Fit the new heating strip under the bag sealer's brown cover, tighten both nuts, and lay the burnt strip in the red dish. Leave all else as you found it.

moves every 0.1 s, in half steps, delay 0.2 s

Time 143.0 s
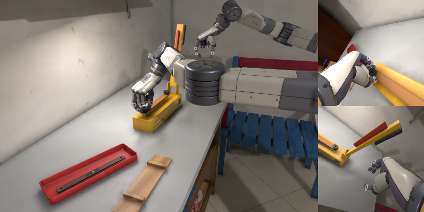C525 R550568532500600500412500548044t515517625i524576625m506576625r490540566l478539560e648548539 L478600458500600500591500542021t516475624i524439626m506438625r490460566l479461559e522553388

L500500500500558500500t501481495r500500497l501499497
L500500500500558500500t500480494m500510496r500500497l501500497
L500500500500558500500t500479494i498512496
L500500500502558499500r500500497l500500498
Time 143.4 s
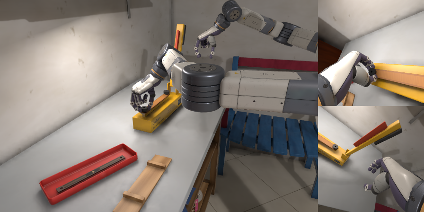C525 R550568532500600500412500548044t515517625i524576625m506576625r490540566l478539560e648548539 L478600459500600500600500503019t517473624i523439625m505439625r490460562l479460555e519553377

L500500500502558499500l500500498e491500447
L500500500500558500500
L500500500500558500500t498478493r500499498l500499498
L500500500500560500500
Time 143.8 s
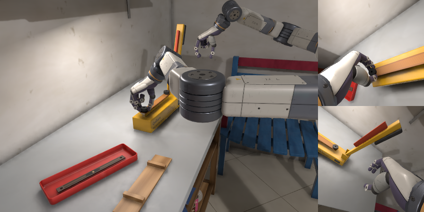C525 R550568532500600500412500548044t515517625i524576625m506576625r490540566l478539560e648549539 L479600459500600500594500465019t518473624i523439626m506439625r490460559l479461553e517553368

L500500500503552501500
L500500500503538501500t497478493r500499499l500499499
L501500502500524500500
L501500502500520500500
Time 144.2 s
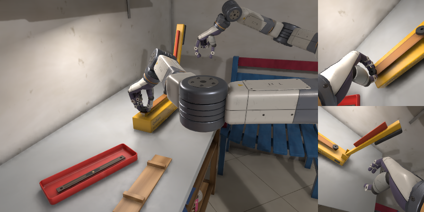C525 R550568532500600500412500548044t515517625i524576625m506576625r490540566l478539560e648549539 L478600459500600501577501436019t518473624i523439626m506440625r490459558l479459551e517555361

L501500502500520500500t496478493m500507497r499499499l500499500
L503500501500520500500e500496494
L500500500500492500500
L500500500500486500500t495478493r500499499
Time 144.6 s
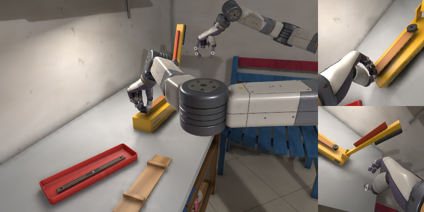C525 R550568532500600500412500548044t515517625i524576625m506576625r490540566l478539560e648549539 L478600459500600500568500426018t518473624i523438626m506441624r490458557l478458551e516555360

hold
hold
hold
L503500501500516500500
L503500503498530501500t495479493r500499500
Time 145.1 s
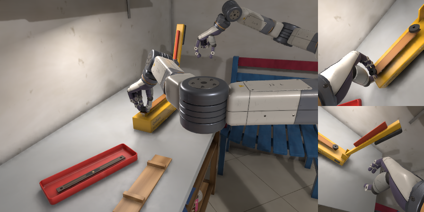C525 R550568532500600500412500548044t515517625i524576625m506576625r490540566l478539560e648549539 L478600459500600500572501431018t516473624i523438626m506441625r490457556l478458551e516554361

L503500503499538498500
L505500502499540498500
L505500502500540500500
L505500502500540500500
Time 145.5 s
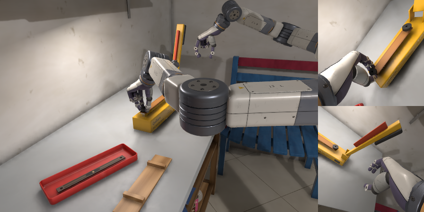C525 R550568532500600500412500548044t515517625i524576625m506576625r490540566l478539560e648549539 L478600459500600500559500419018t517473624i523438626m506441625r490457556l478458551e516556360

L505500502500542500500
L505500502500540500500t493479493i499515495m501505498
L507500501500528500500
L508500503t490480493
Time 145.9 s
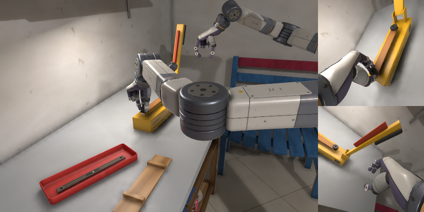C525 R550568532500600500412500548044t515517625i524576625m506576625r490540566l478539560e648549539 L478600459500600500536500407018t518473624i523438626m505442624r490457556l478458551e517558360

hold
hold
L508498503t495490497i498507498m500503499
Lt501500500i500499500m500501500
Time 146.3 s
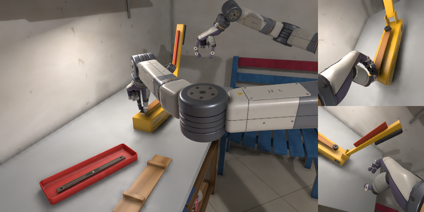C525 R550568532500600500412500548044t515517625i524576625m506576625r490540566l478539560e648549539 L478600459499600500529500404017t518472624i526439626m506441625r490457556l478458551e517559360

L507496501t500502500i500498500m500498500
Lt500504500i500496500m500496500
L508494503499502498500t498509500i500489499m500487500r500501502l500501501
L506494504t497508500i499489499m501485500r500502505l500500503
Lt497502500i499493499r500501504l500501503
Li499499500m501496500r500503504l501502506
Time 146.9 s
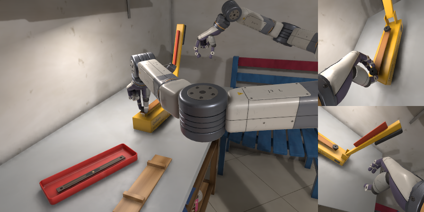C525 R550568532500600500412500548044t515517625i524576625m506576625r490540566l478539560e648549539 L479600459500600500528500404032t518479624i525431626m505433625r490457557l478458551e517558361

Lm500501500r500502504
Li499501500m500502500l500500503
Ll500500502
L501490502t499504500i499497500m500497500r500500502
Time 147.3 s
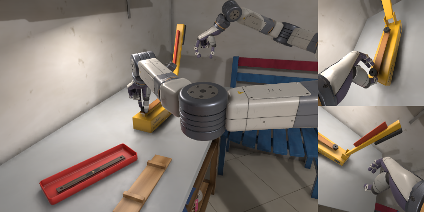C525 R550568532500600500412500548044t515517625i524576625m506576625r490540566l478539560e648549539 L479599459500600500528500404037t516479624i524427625m506426625r490460563l479461557e517558361

L504474505i500496500l501501502
L509466516500492500500
L518476532500480500500t500501500r500499501
L527490547500468500500
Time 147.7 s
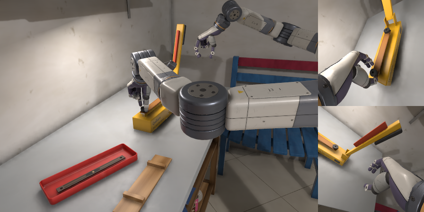C525 R550568532500600500412500548044t515517625i524576625m506576625r490540566l478539560e648549539 L479596460500600500528500404042t515482624i524424625m506424625r490460565l479461559e517556362

L530498557500464500500
L531498558500462500500e504480550
L535500561500462500500e508478560
L535500561501462502500
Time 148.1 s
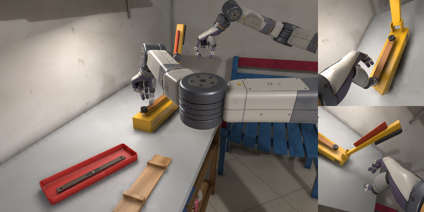C525 R550568532500600500412500548044t515517625i524576625m506576625r490540566l478539560e648548539 L484594469500600500547500412044t515483624i524423625m506424625r490460566l479461560e517553369

L535500561501462502500
L532500560500460500500
L533500562500460500500
L533500562500462500500
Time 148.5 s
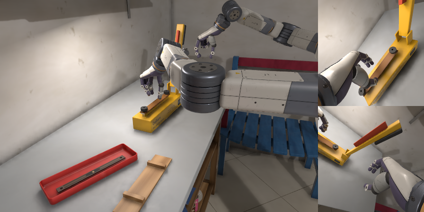C525 R550568532500600500412500548044t515517625i524576625m506576625r490540566l478539560e648549539 L491594481500600500568500427044t515483624i524423625m506424625r490460566l479461560e520550382

L535500561500462500500
L532500556500464500500e540486583
L531500552500466500500
L525500544500472500500
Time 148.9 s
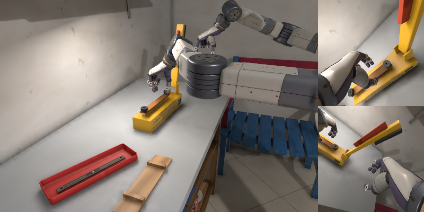C525 R550568532500600500412500548044t515517625i524576625m506576625r490540566l478539560e648549539 L498594493500600500585500448044t515483624i524423625m506424625r490460566l479461560e527549398

L518500533500480500500
L511500521499488503500
L504500509499494503500
L501500502500498500500
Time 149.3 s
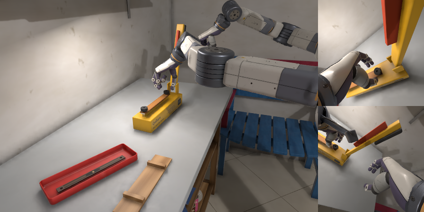C525 R550568532500600500412500548044t515517625i524576625m506576625r490540566l478539560e648549539 L502594501501600500593499463044t515483624i524423625m506424625r490460566l479461560e533548409

hold
hold
hold
hold
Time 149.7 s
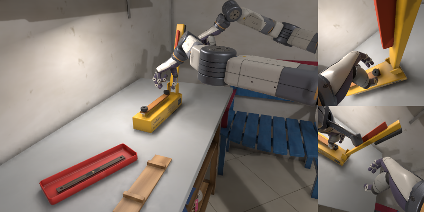C525 R550568532500600500412500548044t515517625i524576625m506576625r490540566l478539560e648549539 L502594501500600500594500465044t515483624i524423625m506424625r490460566l479461560e534548409

hold
L497512503t500495500i500504500m500505500
L495524504
L497532503t500495500i500505500
L498528501501498502500t500496500i500504500m500505500
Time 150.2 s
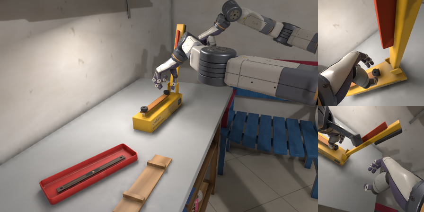C525 R550568532500600500412500548044t515517625i524576625m506576625r490540566l478539560e648549539 L502596502500600500594500465037t515479624i524426625m506427625r490460566l479461560e534549410

L500518500t500496500i500504500m500505500
Li500504500
Lt500496500i500504500m500505500
Lt500501500i500504500m500505500
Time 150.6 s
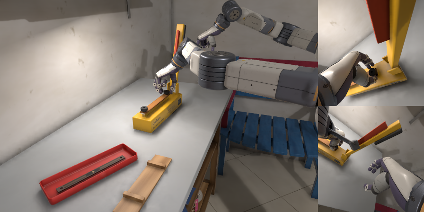C525 R550568532500600500412500548044t515517625i524576625m506576625r490540566l478539560e648549539 L502600502499600500594501465028t515476624i524431625m506433625r490460566l479461560e534551410

Li500504500
L500500500500504500500i500504500m500505500
L500500500500524500500i500504500m500505500
L500500500500546500500i500504500m501500500
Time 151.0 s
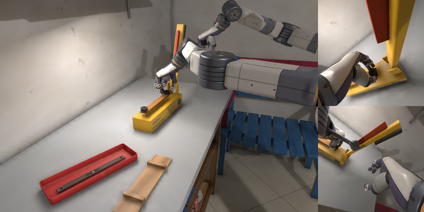C525 R550568532500600500412500548044t515517625i524576625m506576625r490540566l478539560e648549539 L502600502499600500594501465025t515476624i524436625m506437625r490460566l479461560e534551410

L502500499500558500500i500504500e472504460
L503500501500560500500i500505500
L503500501500560500500t500494499i499502499m500504499
L503502501499560498500t501486497i499506497m499508497r500500498l500500498
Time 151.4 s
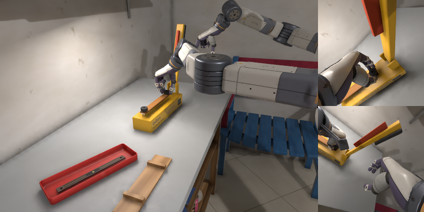C525 R550568532500600500412500548044t515517625i524576625m506576625r490540566l478539560e648548539 L502600502499600500576501435024t515477624i524438626m507437625r490460566l479461560e529552403

L502500499499560498500t501479494i498509496m499512495r500500497l500500497
L502500499502562499500t501479494i498510496m499512495l501500497
L502500499502562499500t499487497i499506499m500509497r500500497l501500497
L502500499500562500500t497485496i499507498r500500497
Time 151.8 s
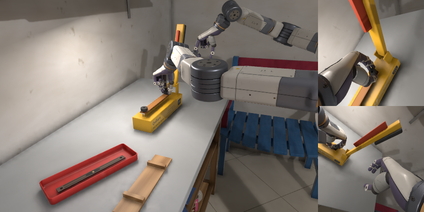C525 R550568532500600500412500548044t515517625i524576625m506576625r490540566l478539560e648548539 L502600502500600500544500410018t518473624i524440625m506439625r490460563l479461557e527556399

L504500500500560500500t496483495i499509497m500510496l500500498
L504500498500562500500t496481494i498510496r500500497l500500498
L502500499500562500500t495481494l500500498
L504500498498558501500r500499497l500499498e532488550
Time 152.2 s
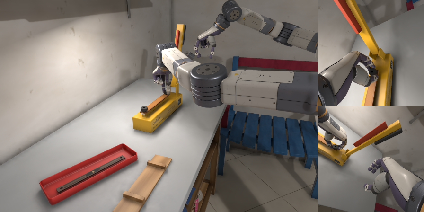C525 R550568532500600500412500548044t515517625i524576625m506576625r490540566l478539560e648548539 L502600502500600500504500400018t519473624i524440625m506440625r491460560l479461555e529559401

L504500498498540501500t494481494l500499498
hold
Lt492481494i499509497r499499498l500499499
L501500497501502502500
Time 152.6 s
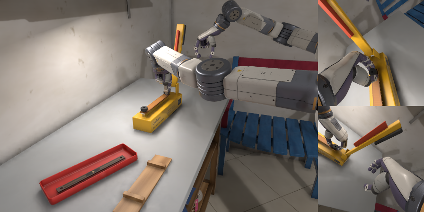C525 R550568532500600500412500548044t515517625i524576625m506576625r490540566l478539560e648549539 L502600502500600500477500403018t520473624i523440625m506441625r491459558l479460552e533557409

hold
Lt491481494r500498499l500499499
hold
Lt495490498i500504499m500505498r500499500
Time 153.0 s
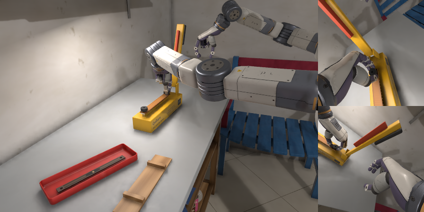C525 R550568532500600500412500548044t515517625i524576625m506576625r490540566l478539560e648549539 L503600502500600501477500403018t519473624i523440625m506440625r490458556l478459551e533558408

L501498497t501500500i499500500m500501500r500501500l500501501
L499496498t500502500i500498500m500498500e498486501
L499496498t500504500i500496500m500496500r500501500
L499496498t498508500i500490500m500488499r500501502l500500502
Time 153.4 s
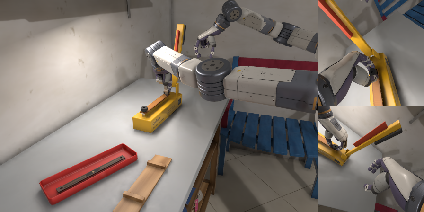C525 R550568532500600500412500548044t515517625i524576625m506576625r490540566l478539560e648549539 L503600502500600500477500403020t520474624i523439625m506439626r490458556l478459551e533557408

Lt496507500i500490500m500488499r500503503l501501504
L500498500t496502500m500492500r500501506l501501503
Li501497500l501502503
Lr500500503l501502503
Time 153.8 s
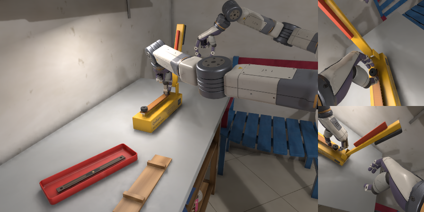C525 R550568532500600500412500548044t515517625i524576625m506576625r490540566l478539560e648549539 L503599502500600500476500403038t517481624i523428625m506427625r490460559l478460555e533556408

Lt499498500m500501500r500500502
Lr500500502l500500502
L497500499500494500500r500500502
L497500499500466500500r500500502
L497500499500436500500r500500502l500500501e462490447
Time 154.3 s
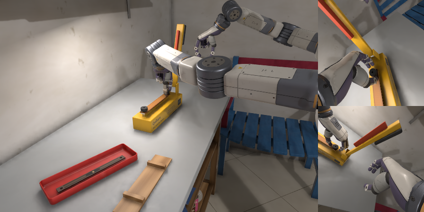C525 R550568532500600500412500548044t515517625i524576625m506576625r490540566l478539560e648549539 L503599502499600500477500403036t515479624i524428625m506428625r490460564l479462558e533556408

L500500500500420500500
L501498502502414499500
L501500502502424499500e493462490
L499500503502454499500l501499501
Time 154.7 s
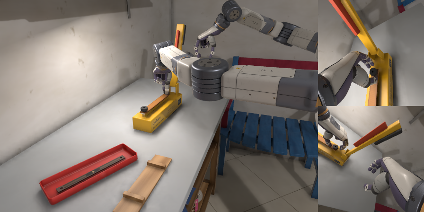C525 R550568532500600500412500548044t515517625i524576625m506576625r490540566l478539560e648548539 L502599502499600499518500402035t515478624i524428625m506428625r490460566l478462559e527552399

hold
L500500500
hold
Lt500497500i500503500m500503500
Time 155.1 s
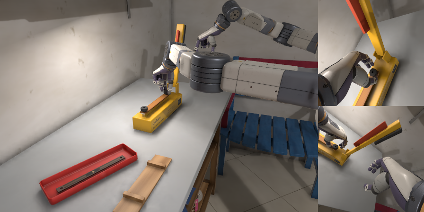C525 R550568532500600500412500548044t515517625i524576625m506576625r490540566l478539560e648549539 L502599502499600500544500410035t515478624i524428625m506428625r490460566l479461560e527549399

Lt500495500i500504500m500505500
L500504500500498500500i500504500
L500506500t500501500i500504500m500505500
L500506500t500501500i500504500m500505500
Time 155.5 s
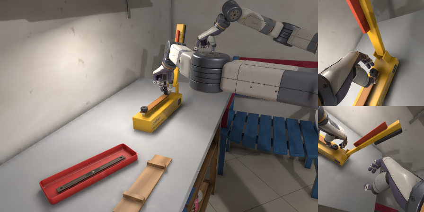C525 R550568532500600500412500548044t515517625i524576625m506576625r490540566l478539560e648549539 L502599502500600500544500410030t515476624i524431625m506431625r490460566l479461560e527549399

Li500504500m500505500
Li500504500m500505500
Li500504500m500505500
L500500500500502500500i500504500m500505500
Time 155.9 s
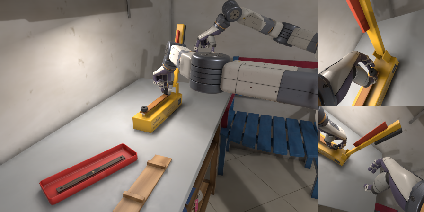C525 R550568532500600500412500548044t515517625i524576625m506576625r490540566l478539560e648549539 L502600502500600500545500411025t515477624i524435625m506437625r490460566l479461560e527549399

L500500500500514500500i500504500m500500499
L502500499500528500500i500505500m500499499
L501502497500538500500t500495500i499501500m500503499
L502500499500540500500t501487497i499505498m500508498r500499498l500500498
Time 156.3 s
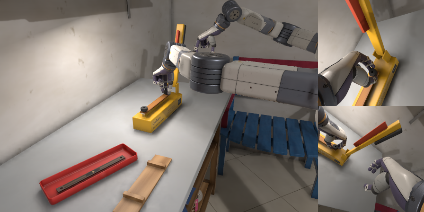C525 R550568532500600500412500548044t515517625i524576625m506576625r490540566l478539560e648549539 L502600502499600500540500408023t515477625i524439625m506439626r490460566l479461560e527551398

L502500499500540500500t502480494i498508496m500511496r500500497
L502500499499540498500t501479494i498511496m499512495l500500497
L504500498499542498500r500500497
L504500500500542500500t498481494r500500497l501500497
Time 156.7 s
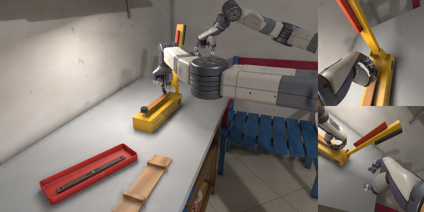C525 R550568532500600500412500548044t515517625i524576625m506576625r490540566l478539560e648549539 L502600502499600500514500401019t517473624i524439625m506440625r490460564l479461558e528554400

L504500500500542500500r500500497
L504500500500542500500t495481494r500500497l501499498
L504500498500530500500r500500497l500500498
Lt492482494l500500498
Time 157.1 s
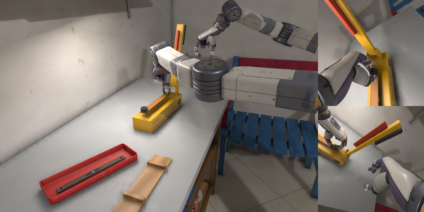C525 R550568532500600500412500548044t515517625i524576625m506576625r490540566l478539560e648549539 L502600502500600500486500401017t520472624i524439625m505441625r491460561l479460555e532556406

Lr499499498l500500498
hold
L502500499t490482494r499499499l500499499
Lt494489497i499506498m501506497r500500499
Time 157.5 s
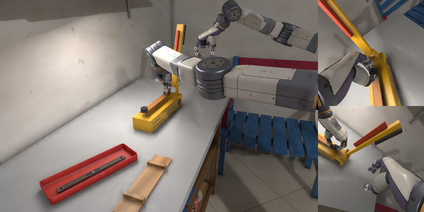C525 R550568532500600500412500548044t515517625i524576625m506576625r490540566l478539560e648549539 L502600502500600501477501403017t520473624i523440625m505441625r490459557l479459552e533556408

L502498499t499498500i500501500m500501500r501500500l500500501
L502496499t500502500i500498500m500498500
Lt500503500i500496500m499496500
L499496498t499507500i500490500m500489500r500501502
L499496498t496508500i500490500m501487500l500500502
Lt496504500m501491500r499499505
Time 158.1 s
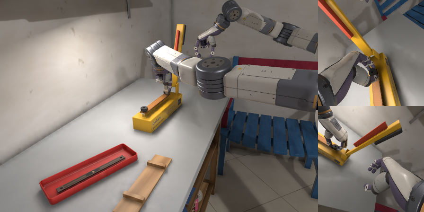C525 R550568532500600500412500548044t515517625i524576625m506576625r490540566l478539560e648549539 L503600502500600500477500403023t521475624i523437625m504438625r491459558l478460553e533556408

L500498500t496500500m501497500r499500504l501502503
Ll501502503
Lm501501500r500501503l501501503
Lt499499500r500500502
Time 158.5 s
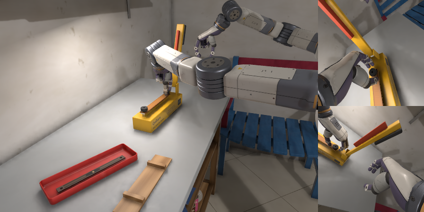C525 R550568532500600500412500548044t515517625i524576625m506576625r490540566l478539560e648549539 L503599502500600500477500403037t516480624i524428625m506427625r490460562l479461556e533556408

Lt499503500i500496500m500496500r500500502
L500484500t499515500i500484500m500484500l500500501
L500464500t500521500i500479500m500478500r500500501l500500501
Re500502500 L506444489500496500500m500483500l500500501e483466475
L517436473500488500500i500491500
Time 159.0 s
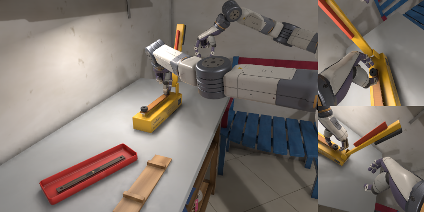C525 R550568532500600500412500548044t515517625i524576625m506576625r490540566l478539560e648549539 L503598502500600500477500403053t515487625i524419626m506419626r490460565l479461559e533554408

L527444452500476500500
L537462439500468500500
L542474430500464500500
L548478428499462498500
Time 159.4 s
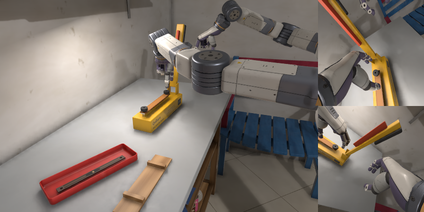C525 R550568532500600500412500548044t515517625i524576625m506576625r490540566l478539560e648549539 L506586496499600500488500401079t515500624i524405626m506406626r490460566l479461559e524548392

L547478430499464498500
L544480436499466498500e487460429
L535482448499472498500
L525488461499480498500
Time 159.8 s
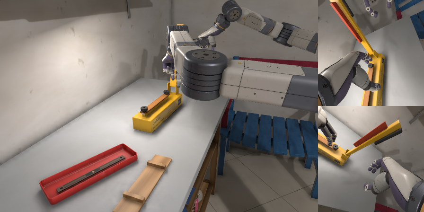C525 R550568532500600500412500548044t515517625i524576625m506576625r490540566l478539560e648549539 L515582482499600500513500401080t515501624i524405626m506406626r490460566l479461559e519542374

L515494479499488498500
L507498491
hold
hold
